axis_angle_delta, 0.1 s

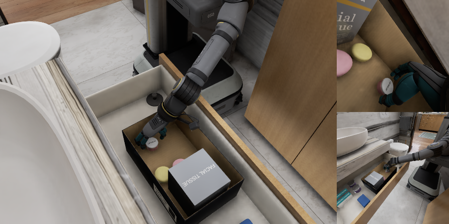R 425 -431 38, -11 -1 -99, -6 -100 2, 53, tips 12 6 104, 18 72 106, 3 71 105. Camera 861 -641 827, -51 32 -80, 53 85 0

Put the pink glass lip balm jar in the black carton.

position: 0.4 0.5 5.6; rotation: 0.20 0.97 -0.16 0.1; gripper: 7.8; thumb: 0.0 -1.2 0.0; index: 0.0 1.2 0.0; middle: 0.0 1.5 0.0
